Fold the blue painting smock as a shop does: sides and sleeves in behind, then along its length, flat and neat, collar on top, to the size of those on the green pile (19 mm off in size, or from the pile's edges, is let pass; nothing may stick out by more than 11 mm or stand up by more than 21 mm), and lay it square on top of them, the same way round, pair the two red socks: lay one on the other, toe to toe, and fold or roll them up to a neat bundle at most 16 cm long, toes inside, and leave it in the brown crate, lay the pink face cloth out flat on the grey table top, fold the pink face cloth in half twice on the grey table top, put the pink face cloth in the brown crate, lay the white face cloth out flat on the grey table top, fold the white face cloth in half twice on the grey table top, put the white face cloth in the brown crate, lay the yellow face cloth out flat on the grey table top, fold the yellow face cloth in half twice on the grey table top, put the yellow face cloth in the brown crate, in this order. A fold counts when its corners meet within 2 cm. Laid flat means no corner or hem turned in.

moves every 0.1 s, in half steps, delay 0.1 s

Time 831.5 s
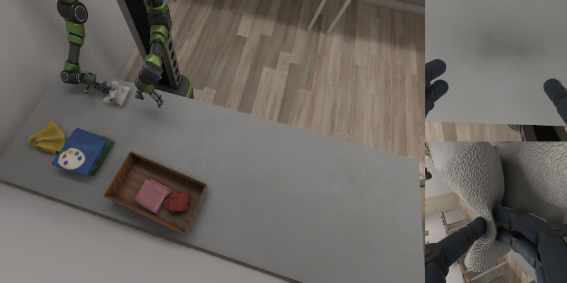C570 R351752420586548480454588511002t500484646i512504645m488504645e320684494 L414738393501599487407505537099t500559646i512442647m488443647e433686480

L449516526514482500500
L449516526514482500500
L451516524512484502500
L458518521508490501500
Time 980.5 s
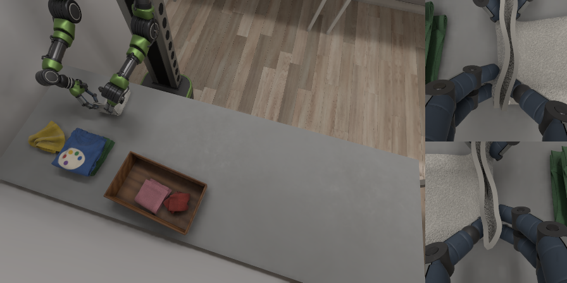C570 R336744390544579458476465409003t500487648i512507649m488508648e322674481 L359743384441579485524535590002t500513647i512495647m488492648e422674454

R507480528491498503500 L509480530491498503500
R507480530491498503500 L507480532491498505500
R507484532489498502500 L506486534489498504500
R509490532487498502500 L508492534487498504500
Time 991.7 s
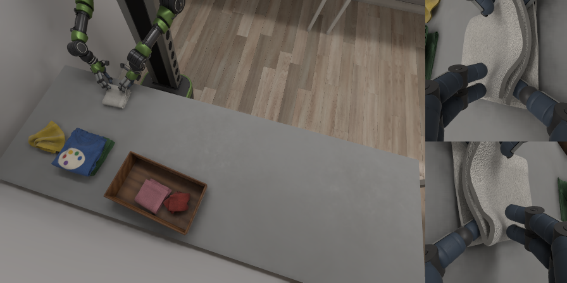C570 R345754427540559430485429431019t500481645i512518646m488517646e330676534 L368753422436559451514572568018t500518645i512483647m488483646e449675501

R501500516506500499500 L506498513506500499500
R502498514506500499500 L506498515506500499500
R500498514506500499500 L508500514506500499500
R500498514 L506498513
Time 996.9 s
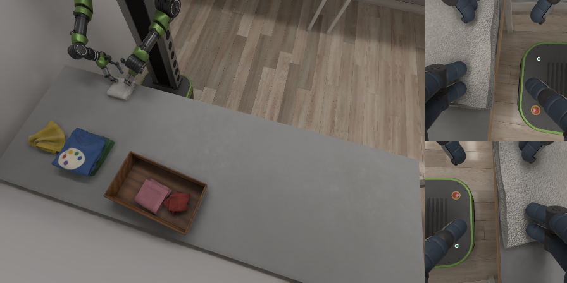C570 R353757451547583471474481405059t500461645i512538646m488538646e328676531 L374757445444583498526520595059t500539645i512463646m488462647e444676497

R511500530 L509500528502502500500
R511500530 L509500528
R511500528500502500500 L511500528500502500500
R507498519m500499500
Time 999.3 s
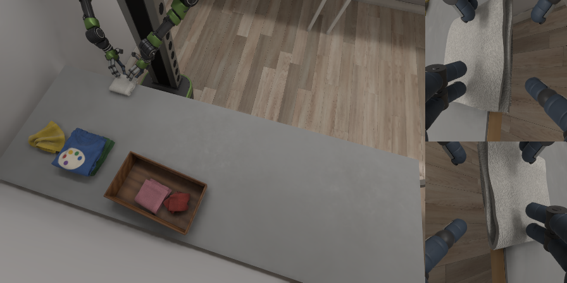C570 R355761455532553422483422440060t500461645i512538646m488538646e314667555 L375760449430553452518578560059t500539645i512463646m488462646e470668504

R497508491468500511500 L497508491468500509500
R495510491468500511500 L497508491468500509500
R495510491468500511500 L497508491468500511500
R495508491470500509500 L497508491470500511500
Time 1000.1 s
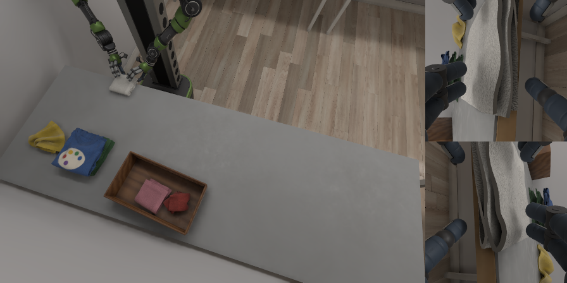C570 R354763452529527408491405469060t500461645i512538646m488538646e302668546 L374762446426527438509595530059t500539645i512463646m488462646e473669490

L500500500
hold
hold
hold
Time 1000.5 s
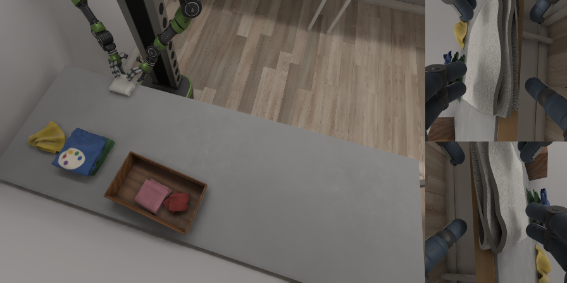C570 R354763452528526408491405470060t500461645i512538646m488538646e301668545 L374762446426526438509595530059t500539645i512463646m488462646e473669489

R499500496 L499500494
R498502489 L496502489
L498502489
hold
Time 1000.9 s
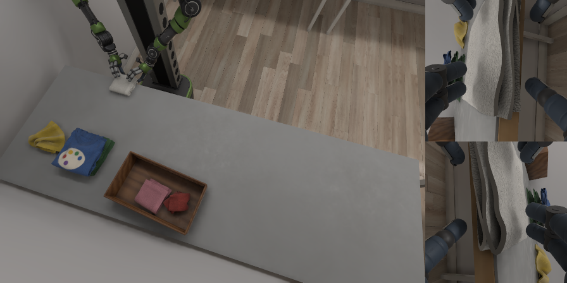C570 R353763451528526408491405470060t500461645i512538646m488538646e302668545 L374763444426526438509595530059t500539645i512463646m488462646e472670490

R498500500
hold
hold
hold
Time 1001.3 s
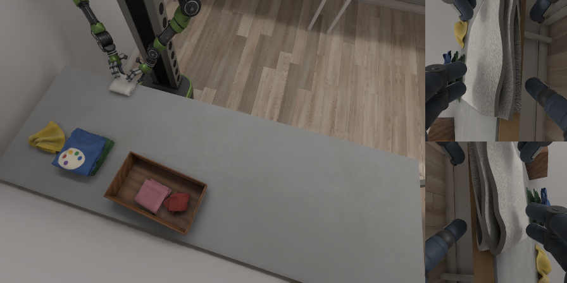C570 R353763450528526408491405470060t500461645i512538646m488538646e304669546 L374763444426526438509595530059t500539645i512463646m488462646e471670491

Rt500504500i500496500m500496500 Lt500496500i500504500m500504500
Rt500505500i500495500m500495500 Lt500495500i500505500m500505500
Rt500505500 Lt500495500
Rt500505500i500495500m500495500 Lt500495500i500505500m500505500
Rt500505500i500495500m500495500 Lt500495500i500505500m500505500
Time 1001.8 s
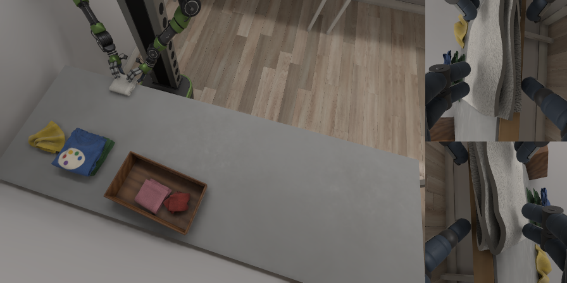C570 R353763450528526408491405470050t500466645i512533647m488533646e304669546 L374763444426526438509595530050t500534645i512467647m488466646e471670491

Rt500505500i500495500 L498498500t500495500i500505500m500505500
Rt500505500i500495500m500495500 Lt500495500i500505500m500505500
Rt500505500i500495500m500495500 Lt500495500i500505500m500505500
Rt500505500i500495500m500495500 L500500500t500495500i500505500m500505500
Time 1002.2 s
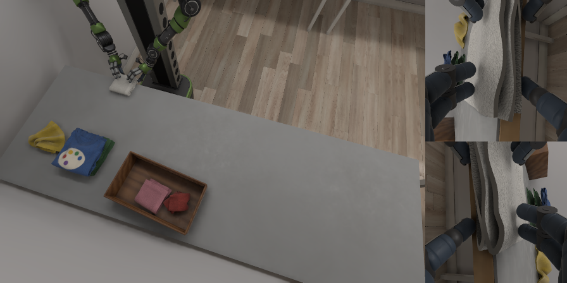C570 R353763450528526408491405470040t500471646i512528647m488529646e304669546 L374763444426526438509595530040t500529645i512472647m488471647e471670491

Rt500505500i500495500m500495500 Lt500495500i500505500m500505500
Rt500505500i500495500m500495500 Lt500495500i500505500m500505500
Rt500505500i500495500m500495500 Lt500495500i500505500m500505500
Rt500505500i500495500m500495500 Lt500495500i500505500m500505500
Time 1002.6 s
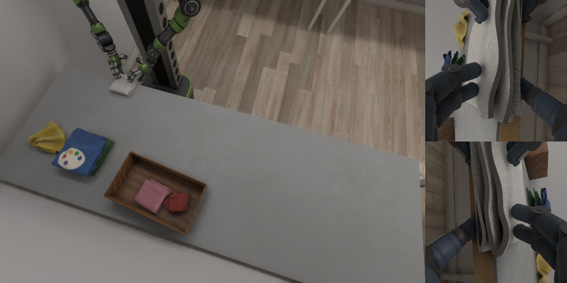C570 R353763450528526408491405470028t500478645i512522647m488523647e304669546 L374763444426526438509595530028t500523646i512478647m488477647e471670491

Rt500505500i500495500m500495500 Lt500495500i500505500m500505500
R500500498t500505500i500495500m500495500 Lt500495500i500505500m500506500
Rt500505500i500495500m500495500 Lt500494500i500505500m500506500
Rt500505500i500494500m500494500 Lt500494500i500506500m500506500
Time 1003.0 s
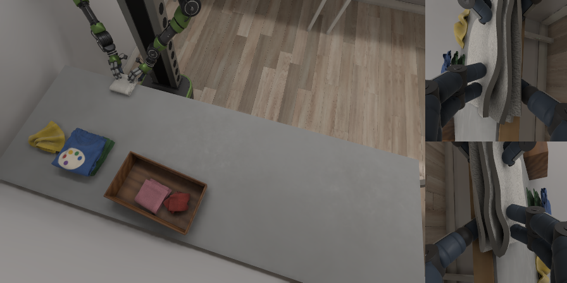C570 R353763451528526408491405470020t500482646i512518647m488520647e304669546 L374763444426527438509595530022t500520646i512482647m488480647e471670491

Rt500506500i500494500m500494500 Lt500493499i500506499m500507499
Rt500507499i500493499m500493499 Lt500492499i500507499m500508499
Rt500507499i500493499m500492499 Lt500492499i500507499m500508499
Rt500508499i500492499m500491499 Lm500505499
Rt500508499i500492499m500496499 Lt500492499i500507499m500503498
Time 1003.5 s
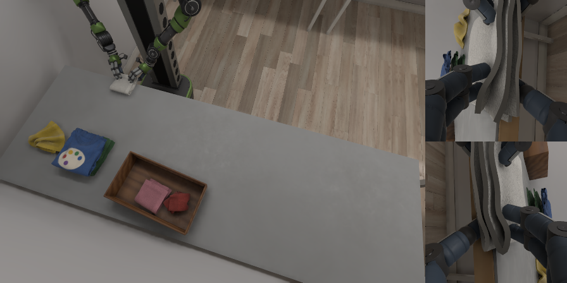C570 R353763451528527408491405470014t500485647i512514648m488517648e304669546 L374763445426527438509595530014t500516647i512486648m488483648e471670491

Rt500508499i500491499 Lt500491498i500508498
Rt500510498i500496498 Lt500491498i500504498
Rt500510498m500496498 Lt500490498
Rt500511498 Lm500503499
Rt500511498 Lt500490498
Rt500511497 Lt500489498i500504499
Rt500509496i500493497m500493497 Lm500503499
Rt500513494i500489496m500489496 Lt500488498
Rt500516492i500486495m500487495 Lt500490496i500507497m500506498
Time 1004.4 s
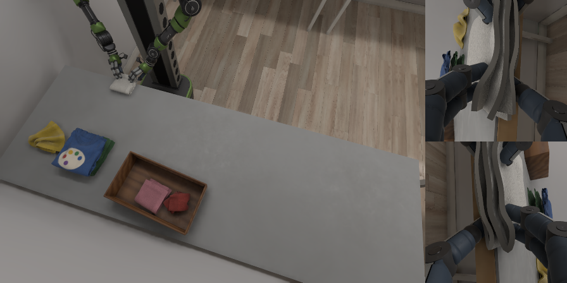C570 R353763451528527408491405470011t500489648i512515648m488519648e304668546 L374763445426527438510595530013t500513649i512485648m488481648e472670491

Rt500517493i500486495m500486496 Lt500486493i500511496m500510497
Rt500516493m500487496 Lt500482491i500514495m500513496
Lt500482492i500514495m500513496
hold
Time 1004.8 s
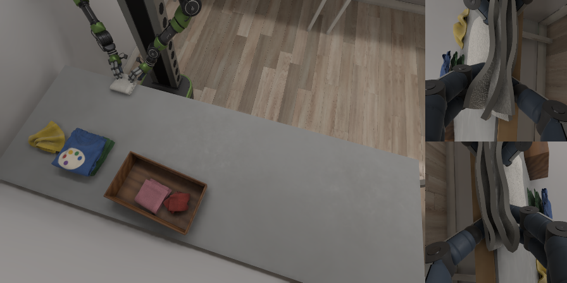C570 R353763451528527408491405470008t500490647i512514648m488517648e304668546 L374763445426527438509595530009t500511647i512486648m488483647e472670491

R499498492
L495498491
R499498492
R499498492 L495496491
R499496492
hold
R499496492 L495496493
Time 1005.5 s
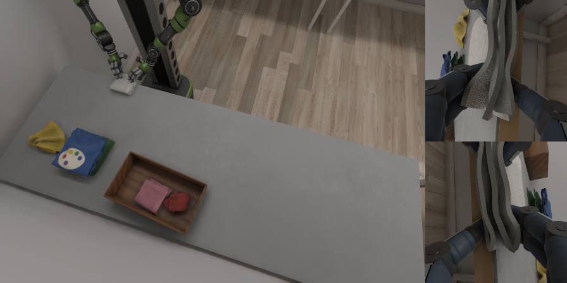C570 R353762451528527408491405470008t500490647i512514648m488517648e303668547 L374762445426527438509595530009t500511647i512486648m488484647e472669491

hold
R499496494
L497496493
R501496494
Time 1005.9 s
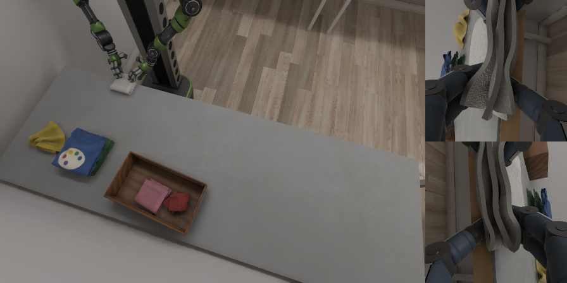C570 R353762451528527408491405470008t500490647i512514648m488517648e303668547 L374762445426527438509595530008t500510647i512486648m488484647e472669491

R501496494 L497496493
L497496493
R499496494
L497496493
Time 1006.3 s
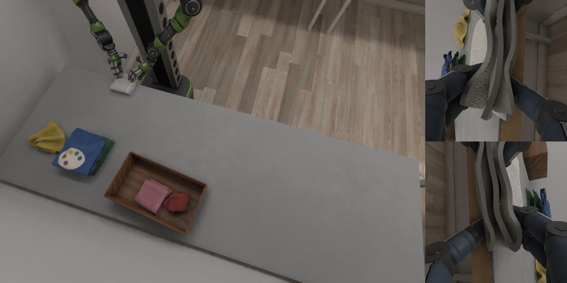C570 R353762451528527408491405470008t500490647i512514648m488516648e302668547 L374761445426527438509595530008t500510647i512486648m488484647e473669491

R501496494 L497496493
R501496494 L497496493
L497496495
hold
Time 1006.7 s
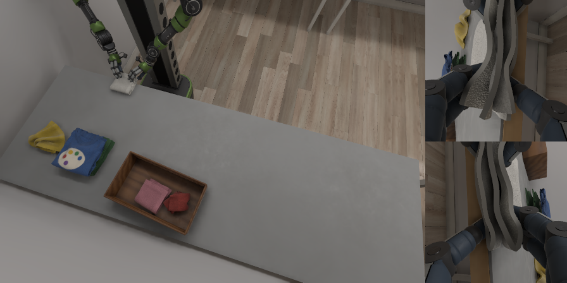C570 R354761451528527408491405470008t500490647i512514648m488516648e302668547 L374761445426527438509595530008t500510647i512486648m488484647e473669491

hold
hold
R499498496
hold
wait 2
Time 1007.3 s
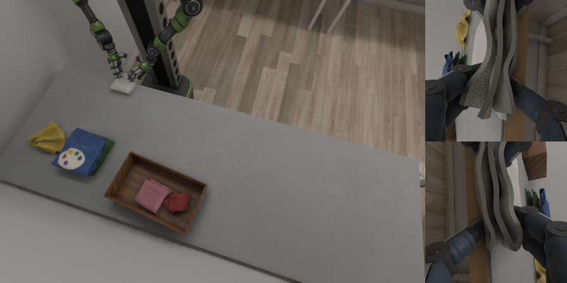C570 R353761451528527408491405470007t500490647i512514648m488516647e302668547 L374761445426527438509595530008t500510647i512485648m488484647e473669490

R501492494 L497492493
R499484494 L497486493
R499480494 L497480493
R499480496t500513494i500488495m500490496 L499480496
R500480500t500514494i500487495 L500480498
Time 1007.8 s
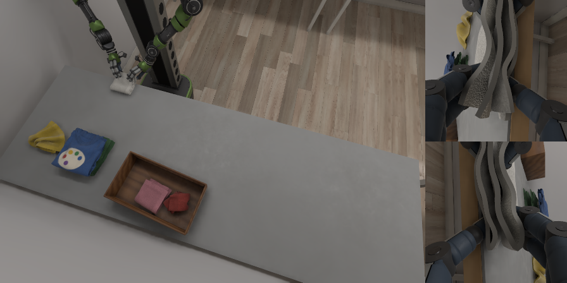C570 R353759451528526408491405470007t500491647i512514648m488516647e302667548 L374758444426527438509595530007t500509647i512485648m488484647e474668491

R500478500t500515493i500486495m500489496 L500478498
R499474496 L499474496
R498468489500500500500 L498468489
R494466487 L498466487502500500500
